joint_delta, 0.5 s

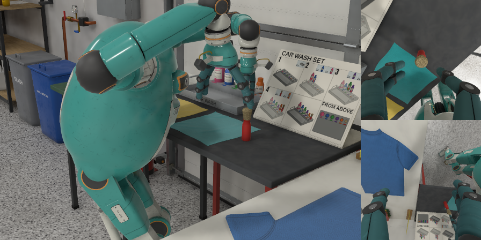R joints -48 92 97 115 -60 103 66, 289 -429 1115, 14 16 -98, -77 63 0, 126, tips 0 -75 146, 12 74 147, -12 74 147. L joints 105 51 -67 117 -84 94 -14, 397 64 963, 1 0 -100, -23 -97 0, 64, tips 0 41 146, 12 -40 147, -12 -40 146. Torso joints 436. Base. Camera 218 -1568 1468, -3 94 -34, 100 3 -1

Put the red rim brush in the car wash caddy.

L448480462495428463495481t500490500i500510500m500510500 B500500500
